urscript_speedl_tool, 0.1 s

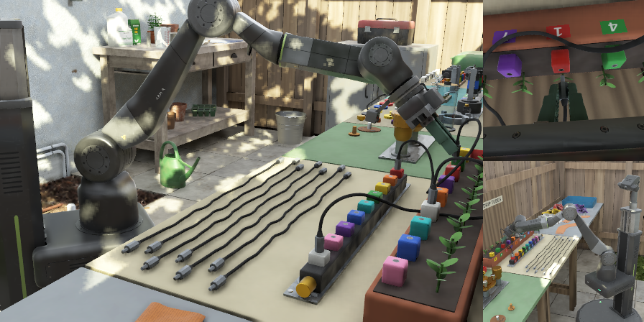R 414 266 1022, 62 71 -34, 48 0 88, 12. Base. Camera 405, 0 28 96, 100 -1 0

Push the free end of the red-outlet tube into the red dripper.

speedl(in_tool([0.026, -0.005, 0.018, 0.00, 0.00, 0.00]), a=5)
rq_move(255)
set_base([0.000, 0.000, 0.00])
